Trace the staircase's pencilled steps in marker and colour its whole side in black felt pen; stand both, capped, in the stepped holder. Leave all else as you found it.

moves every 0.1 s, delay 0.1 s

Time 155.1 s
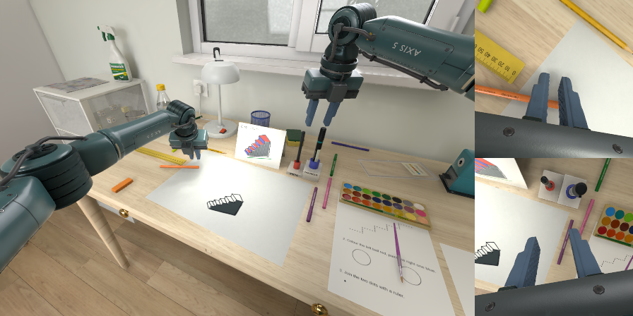C535 R554558368500598518600499503036e594521297 L466604397501591542600500497013e433550306

L499511493500501500500
L499509491500503500500
L500506490500505500500
L500502489500506500500
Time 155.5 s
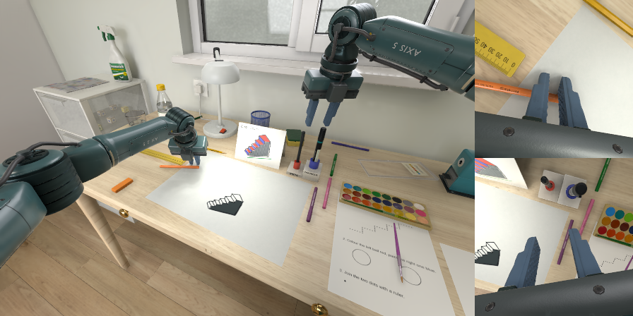C535 R554558368500598518600499503036e595521297 L466608393503591542600500493013e427552305

L500501487500508500500
L499500487500509499500
L498500487500510499500
L497500487500510500500
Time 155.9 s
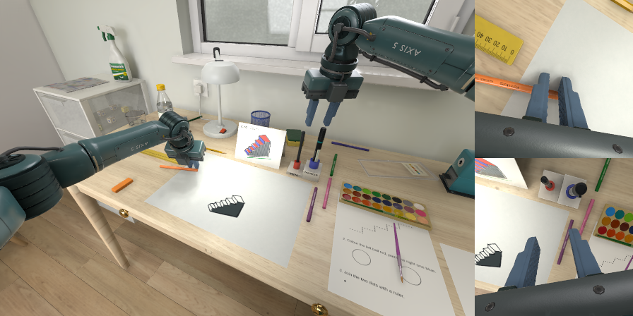C535 R554558368500598518600499503036e595521297 L465608388508590542598500482013e421552303

L498500488500510500500
L498499491500508500500
L499496494499505500500
L499488496
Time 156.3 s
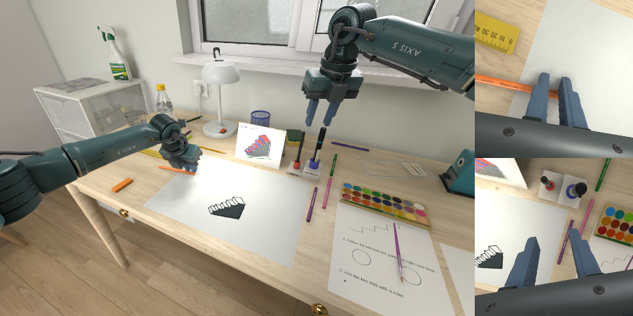C535 R555558368500598518600499503036e595521297 L465608384513590541595500470013e415553301

L498478495
L494470487
L491467480
L491471479
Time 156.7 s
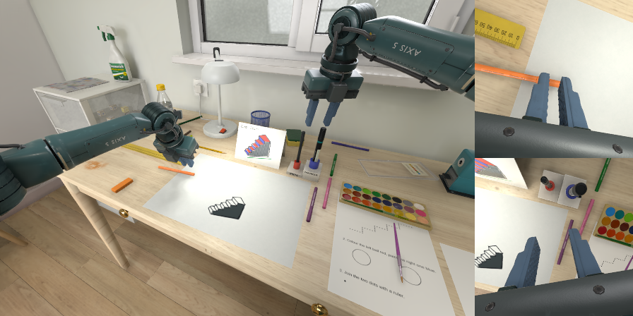C535 R554558368500598518600499503036e595521297 L462597378513591540595500469013e409548298

L493478484500500500500
L496489491
hold
hold
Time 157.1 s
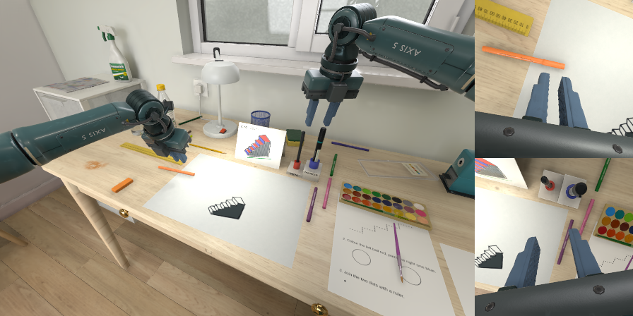C535 R554558368500598518600499503036e594521297 L460591374513591540595500469013e404545296

hold
hold
L498499495500500500527e495495497
L495497488
L492495481
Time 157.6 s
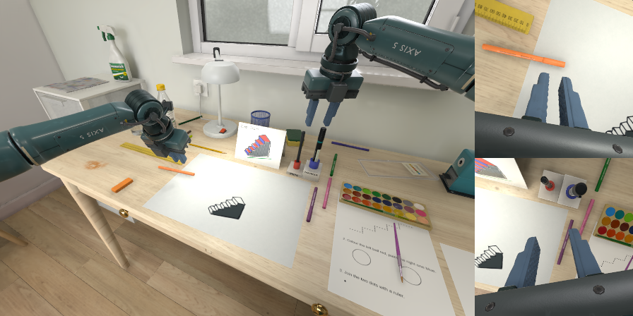C535 R554558368500598518600499503036e594521296 L460590372513591540595500469018e404544295

L490495477
L490496478
L493496484
L496498492
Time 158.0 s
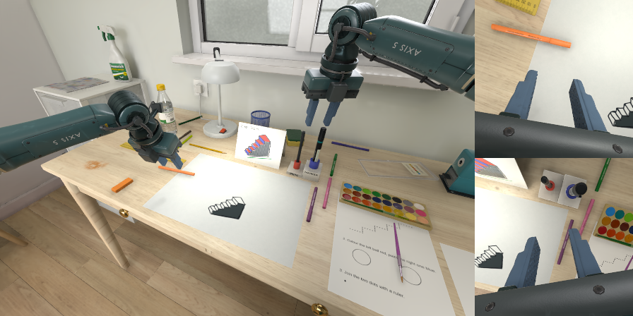C535 R554558368500598518600499503036e595521297 L456588363513591540595500469040e395543289

L499500497
hold
hold
L500500500
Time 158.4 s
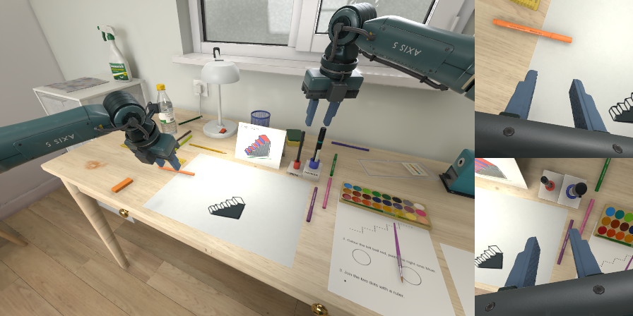C535 R554558368500598518600499503036e594521297 L456588362513591540595500469040e395543289

hold
hold
hold
hold
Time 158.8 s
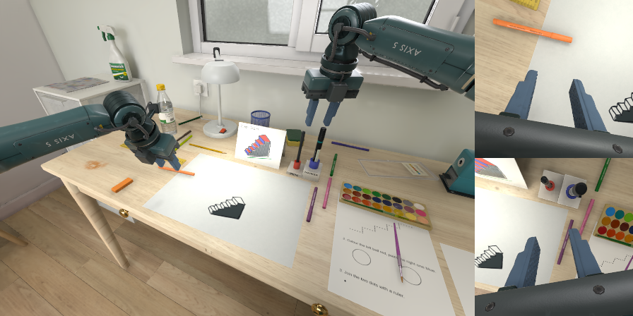C535 R554558368500598518600499503036e594521297 L456588362513591540595500469040e395543289

hold
hold
